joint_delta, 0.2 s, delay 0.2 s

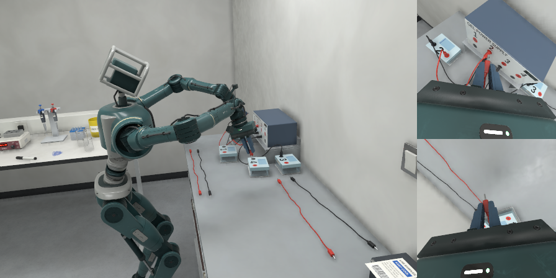R joints 115 51 -107 93 86 -88 -12, 538 -322 196, 26 -21 -94, -75 57 -33, 11. L joints 115 10 -111 70 73 -75 -95, 661 85 246, 66 26 -70, 38 -93 1, 11. Torso joints 367. Base. Camera 38 -1619 765, 22 91 -34, 96 -26 -6

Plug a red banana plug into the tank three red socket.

R500500500500500500500489 L450562512572456660366489 B500500500
